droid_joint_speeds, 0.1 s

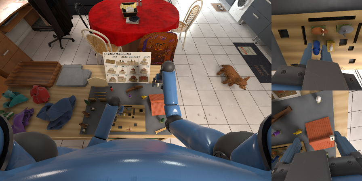R joints -4 18 97 0 -109 4, 553 -186 210, 10 0 -99, 0 -100 0, 94. L joints -16 -8 103 0 -95 2, 378 134 70, 1 0 -100, -24 -97 -1, 27. Torso joints 801. Base. Head 0 60. Camera 97 0 910, 50 0 -87, 0 -100 0

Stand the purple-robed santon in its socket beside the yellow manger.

[0.00, 0.00, 0.00, 0.00, 0.00, 0.00, 0.00, 0.01, 0.08, 0.29, 0.01, -0.40, -0.05, 0.72, 0.000, 0.000, 0.000, 0.00, 0.00, 0.00]
